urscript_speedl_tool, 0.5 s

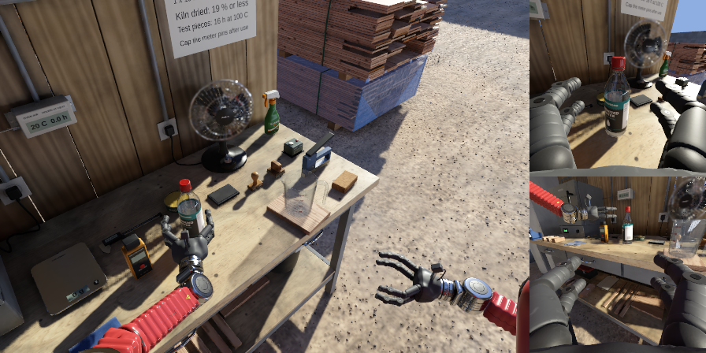R 334 815 547, -96 0 27, 27 1 96, 98, tips 18 -57 146, 18 57 147, -18 57 147, -18 -57 147. L -219 711 658, -22 0 98, 98 -1 22, 100, tips 18 58 147, 18 -58 147, -18 -58 147, -18 58 147. Camera 1822, 0 64 77, 100 0 0

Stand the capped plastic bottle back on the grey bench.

halt
